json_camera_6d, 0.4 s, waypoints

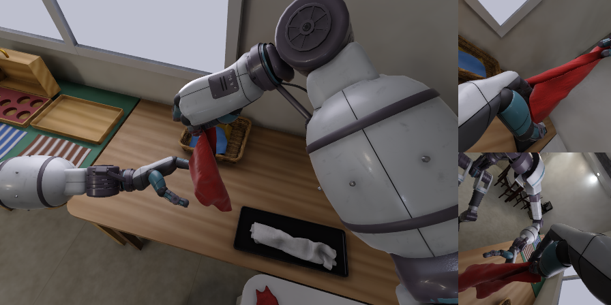R -60 -53 443, -30 21 93, -93 16 -33, 0, tips 19 47 154, 30 62 155, 6 61 155. L -100 101 622, 84 51 -20, -53 68 -51, 68, tips 21 -14 153, 30 -102 154, 5 -102 155. Base. Camera 777, 7 -58 -81
{"right": {"position": [-0.060, -0.053, 0.443], "rotation": [0.222, 0.963, -0.150, -0.929, 0.162, -0.332], "gripper": 0.000, "thumb": [0.019, 0.047, 0.154], "index": [0.030, 0.062, 0.155], "middle": [0.006, 0.061, 0.155]}, "left": {"position": [-0.100, 0.101, 0.622], "rotation": [0.125, -0.537, -0.835, -0.529, 0.676, -0.514], "gripper": 0.068, "thumb": [0.021, -0.014, 0.153], "index": [0.030, -0.102, 0.154], "middle": [0.005, -0.102, 0.155]}, "base": [0.000, 0.000, 0.000]}

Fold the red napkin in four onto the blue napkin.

{"right": {"position": [-0.060, -0.053, 0.443], "rotation": [0.222, 0.963, -0.150, -0.929, 0.162, -0.332], "gripper": 0.000, "thumb": [0.022, 0.059, 0.151], "index": [0.029, 0.056, 0.152], "middle": [0.006, 0.058, 0.153]}, "left": {"position": [-0.111, 0.107, 0.615], "rotation": [0.167, -0.507, -0.846, -0.584, 0.640, -0.499], "gripper": 0.068, "thumb": [0.021, -0.014, 0.153], "index": [0.030, -0.101, 0.154], "middle": [0.005, -0.102, 0.155]}, "base": [0.000, 0.000, 0.000]}
